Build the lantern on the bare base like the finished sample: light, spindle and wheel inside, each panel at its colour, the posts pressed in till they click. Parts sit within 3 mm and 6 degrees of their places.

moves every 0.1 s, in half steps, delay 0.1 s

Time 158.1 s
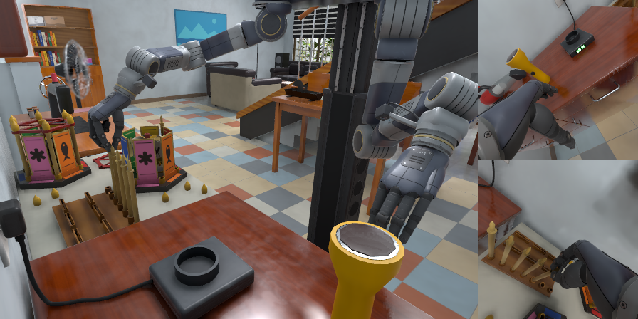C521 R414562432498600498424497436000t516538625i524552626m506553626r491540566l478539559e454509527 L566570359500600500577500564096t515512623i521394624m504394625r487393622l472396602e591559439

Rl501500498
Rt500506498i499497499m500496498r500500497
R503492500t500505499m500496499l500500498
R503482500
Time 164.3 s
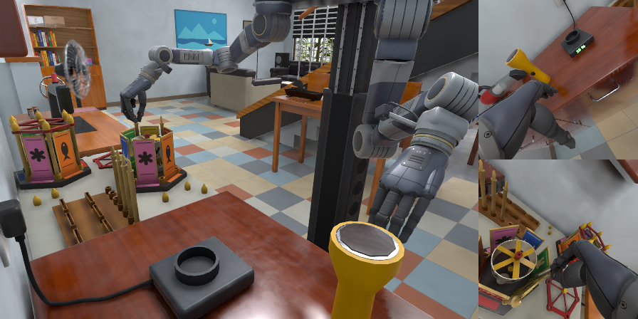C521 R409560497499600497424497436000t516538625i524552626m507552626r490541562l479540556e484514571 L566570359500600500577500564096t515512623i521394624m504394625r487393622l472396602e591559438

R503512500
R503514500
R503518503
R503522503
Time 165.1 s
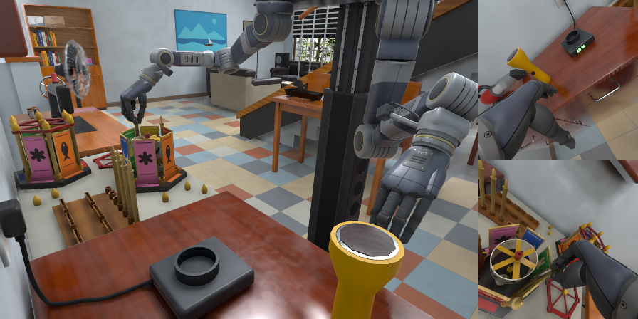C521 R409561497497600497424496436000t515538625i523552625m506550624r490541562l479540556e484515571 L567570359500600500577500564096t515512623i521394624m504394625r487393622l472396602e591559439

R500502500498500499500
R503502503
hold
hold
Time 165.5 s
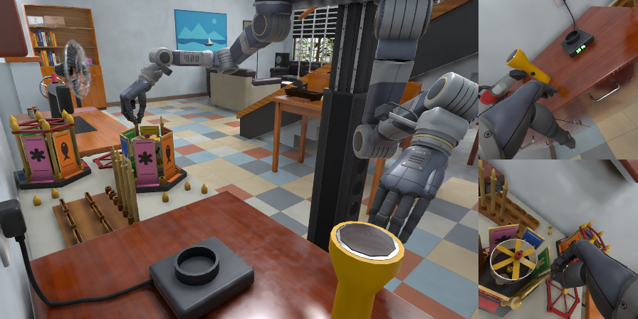C521 R409560497498600496424496436000t515538625i524552626m506550624r490541562l479540556e484515571 L566570359500600500577500564096t515512623i521394624m504394625r487393622l472396602e591559438

R507502501t500503499i500499500
R509500502501500498500t500501500i500499500
Rt500498500i500501500m500501500
R507502501t500496500i500503500m500502500
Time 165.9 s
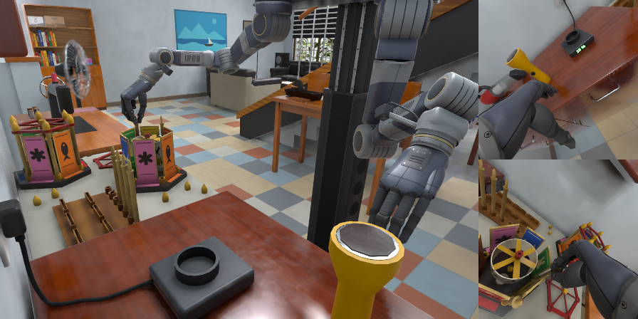C521 R409560497498600497424497436000t515538625i524553626m506551625r490541562l479540556e484515571 L566570359500600500577500564096t515512623i521394624m504394625r487393622l472396602e591559438

Rt500495500i500506501m500504500
Rt500493500i500508500m500509500r500500501l500500501
Rt500496500i500510499m500511501r500500502l500500502
Ri499508498m500512501
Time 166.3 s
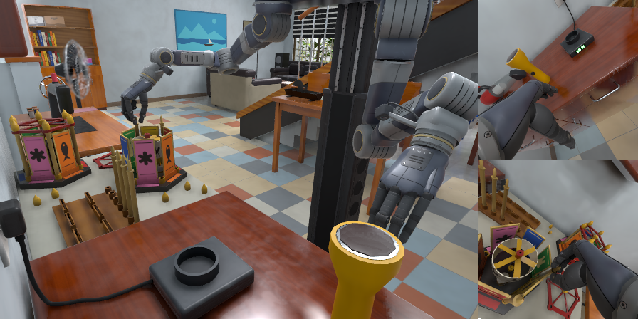C521 R409561497499600497424497436011t515532625i524559626m506556624r490541562l478539557e485515571 L566570360500600500577500564096t515512623i521394624m504394625r487393622l472396602e591559439

Ri500504499m500510502r500500502l500500502
R501496498i500499500m500508502r500500502
R501486498m500501501
R503472500m500496500
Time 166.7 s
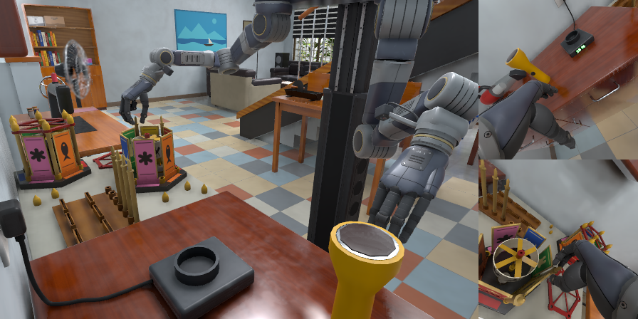C521 R410560497499600497424497436020t515531625i524564625m506567626r490541565l478539559e484515571 L566570359500600500577500564096t515512623i521394624m504394625r487393622l472396602e591559438

R504462498i500499500r500499501
R504458493500502500500t500499499i500501500m500499499
R505454473500504500500m500501500e475474495
R509452452500506500500m500501500e463470485
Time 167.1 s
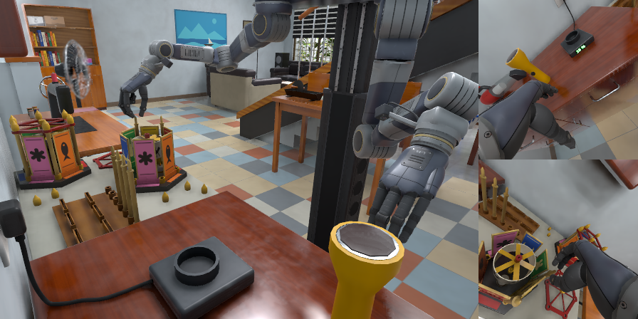C521 R410553496499600497423497436018t515531625i524563625m506563625r490540566l478539559e483512571 L566570360500600500577500564096t515512623i521394624m504394625r487393622l472396602e591559438

R511458428500510500500e452476470
R514468409500516500500e441480452
R516482398502518501500e435486437
R515494395502518501500e437494426
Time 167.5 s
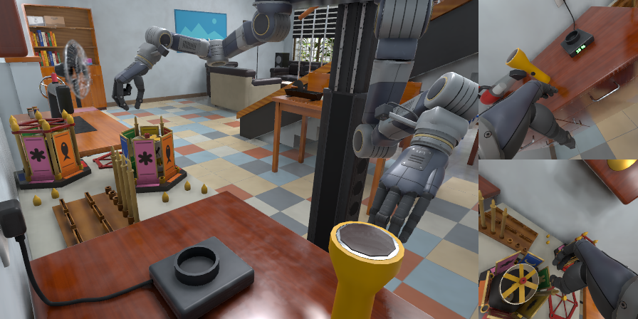C521 R412544478499600497417497444020t515530624i524564625m506564625r490540566l478539559e469506561 L566570360500600500577500564096t515512623i521394624m504394625r487393622l472396602e591559439

R518504395499518502500e443500415
R517512396499518502500e450502408
R518520398500518500500e456504400
R518522398500518500500e464508394
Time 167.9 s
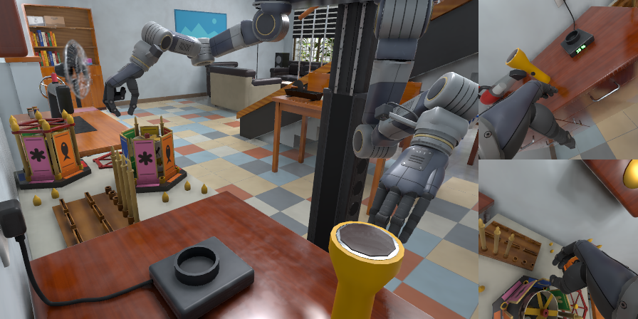C521 R415546455498600498410497456020t515530624i524564625m506564625r490540566l478539559e457506541 L566570359500600500577500564096t515512623i521394624m504394625r487393622l472396602e591558439

R517522399499516502500e473506396
R518520405499512502500e482502398
R517516418502508501500e490500413
R514512434e497500429
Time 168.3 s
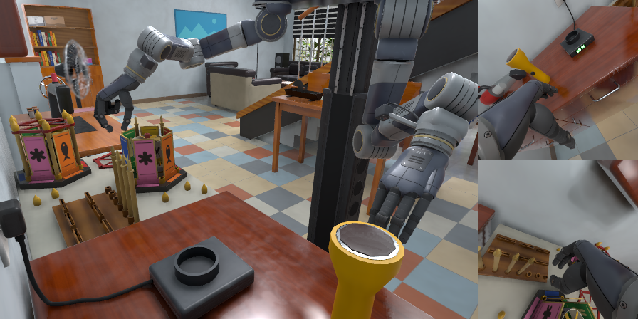C521 R418551433497600498406497466020t515530624i524564625m506564625r490540566l478539559e453507519 L566570359500600500577500564096t515512623i521394624m504394625r487393622l472396602e591559439

R509508455499500502500e499498455
R506506474e501500474
hold
R503500500
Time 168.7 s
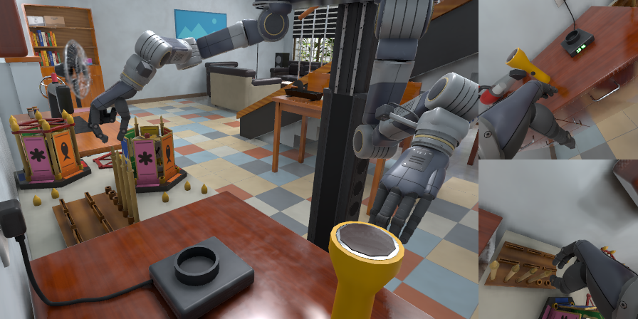C521 R420553423497600499406497466020t515530624i524564625m506564625r490540566l478539559e453507512 L567570359500600500577500564096t515512623i521394624m504394625r487393622l472396602e591558439

hold
hold
hold
R500510503
R499522504t500503500i500496500m500496500
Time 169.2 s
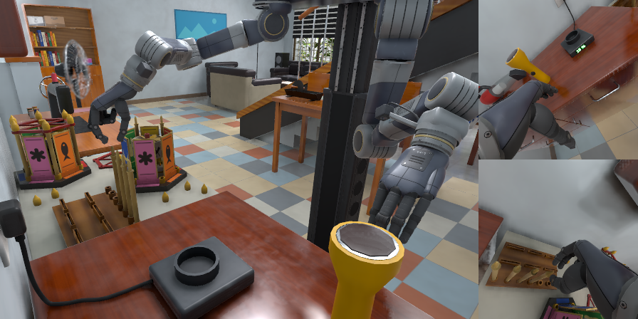C521 R420554423497600498406496466020t515530624i524564625m506564625r490540566l478539559e453507513 L567570359500600500577500564096t515512623i521394624m504394625r487393622l472396602e591558439

R498530506t500504500i500495500m500495500
R499530504i500495500m500495500
R500524503t500503500i500495500m500495500
R502514501t500503500i500495500m500495500
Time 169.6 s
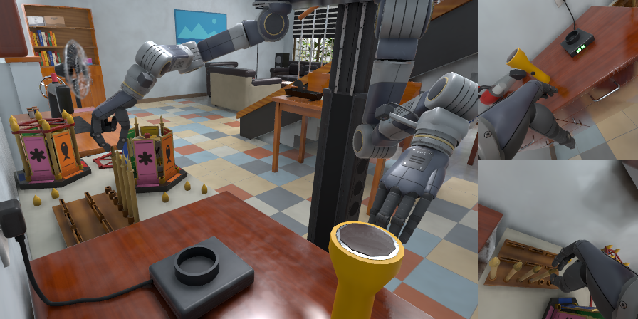C521 R420560424497600499406497466011t515533624i524559625m506559625r490540566l478539559e454511513 L566570359500600500577500564096t515512623i521394624m504394625r487393622l472396602e591558439

R502506501i500495500m500495500
Rt499503501i500494500m500495500
Rt499503501i500495500m500495500
Rt500504500
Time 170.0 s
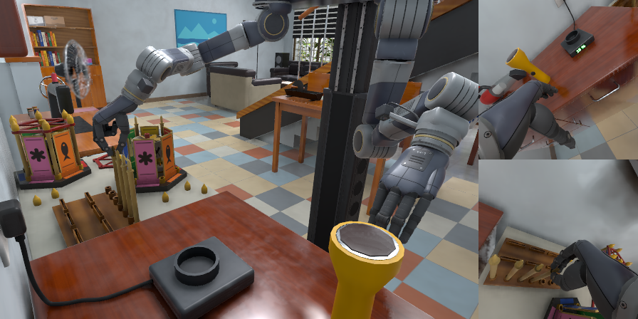C521 R419562424497600498406497466002t515536625i524553626m506553626r490540566l478539559e454511513 L566570359500600500577500564096t515512623i521394624m504394625r487393622l472396602e591558439

Rt500502499m500499499
Rt501505498i499498499m500499499r500501499l501500499
R502498501r500500498l501500498
R502490501t500505499i499497499m500497499r500500497
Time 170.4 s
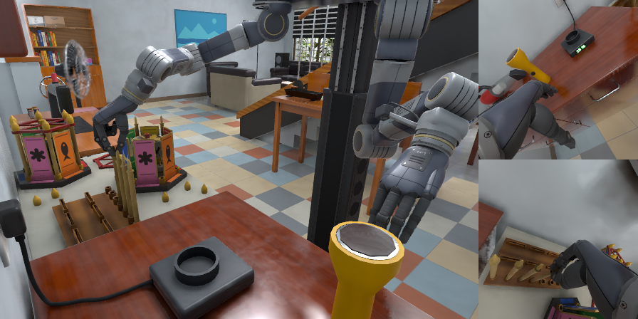C521 R419562424497600498406497466000t515537624i524551626m506552625r490540566l479539559e454511513 L566570359500600500577500564096t515512623i521394624m504394625r487393622l472396602e591558439

R502480501r500500497l500500498
R502470501
R503464503e492478501
R509462511
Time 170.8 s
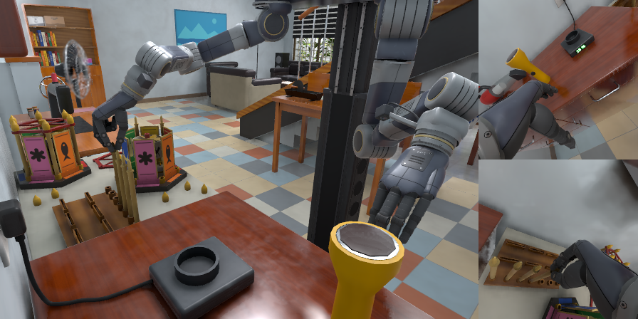C521 R420557424497600498406497466000t515537625i524551626m507552625r490540563l479540556e453508513 L566570359500600500577500564096t515512623i521394624m504394625r487393622l472396602e591559439

R519464521
R530464536
R541466551
R552474562e503498558
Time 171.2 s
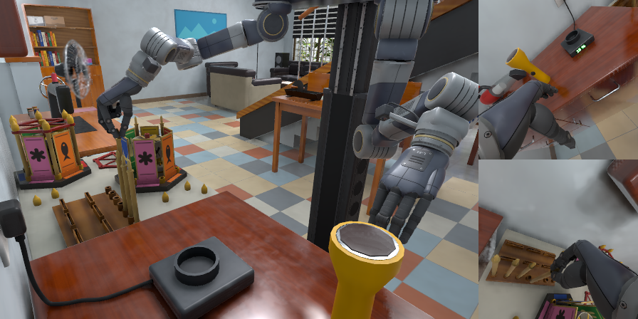C521 R424549430497600498406496466000t515537625i524551626m507552625r490540562l479540556e453507521 L566570359500600500577500564096t515512623i521394624m504394625r487393622l472396602e591559439

R559484573e508502565
R559494579501500498500e516510568
R558504580e523516569
R555510581e529516571
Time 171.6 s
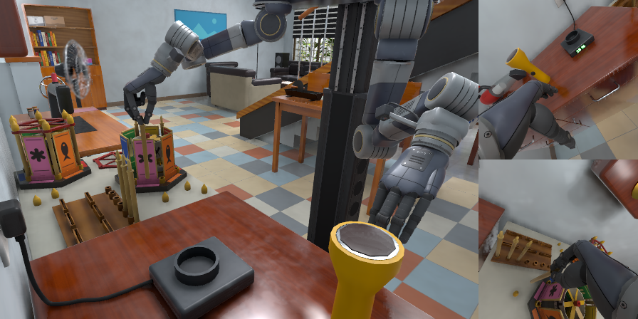C521 R437546446497600498406496466000t515537625i524551626m507552625r490540562l479540556e456509536 L567570359500600500577500564096t515512623i521394624m504394625r487393622l472396602e591559439

R552514581e535516574
R548516580e540514576
R543516579e548510577
R539514575e553506576
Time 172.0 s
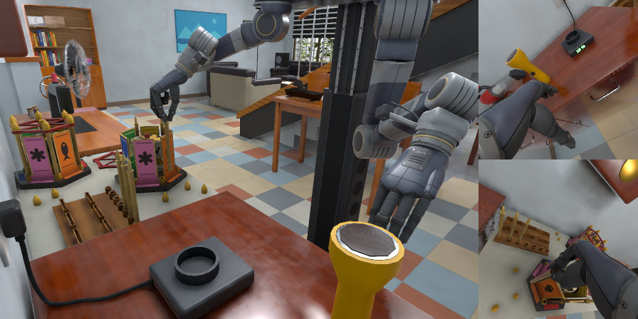C521 R448550464497600498406496466000t515537625i524551626m507552625r490540562l479540556e466512554 L566570359500600500577500564096t515512623i521394624m504394625r487393622l472396602e591559438

R533512570e556500571
R528510560503498500500
R523508551
R516506540
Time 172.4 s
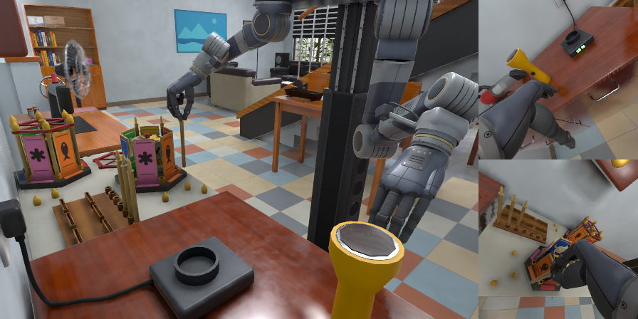C521 R454552479497600499406497466000t515537625i524551626m507552625r490540562l479540556e478512568 L567570360500600500577500564096t515512623i521394624m504394625r487393622l472396602e591559438

R513504532
R509502523
R504502517
R505502510
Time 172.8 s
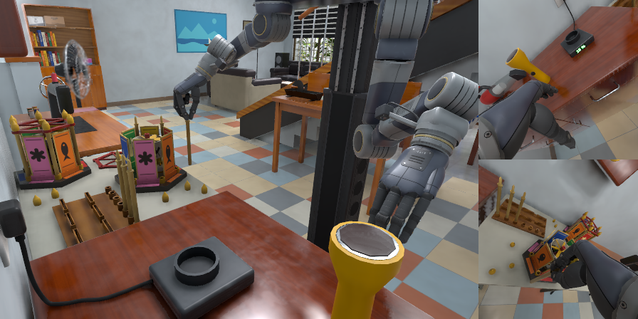C521 R456553485497600499406497466000t515537625i524551626m507552625r490540562l479540556e485510574 L566570359500600500577500564096t515512623i521394624m504394625r487393622l472396602e591559438

R503500505
hold
hold
hold
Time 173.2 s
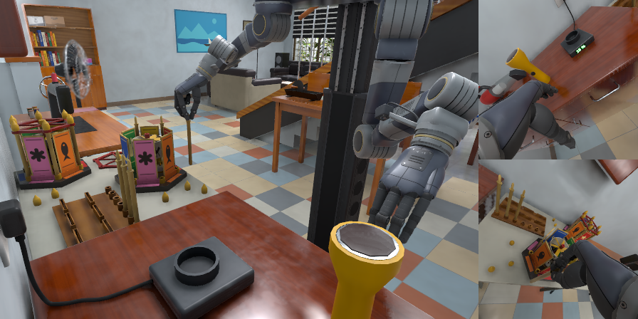C521 R456554486497600499406497466000t515537625i524551626m507552625r490540562l479540556e485510574 L566570359500600500577500564096t515512623i521394624m504394625r487393622l472396602e591559438

hold
hold
R496500499
R488500498
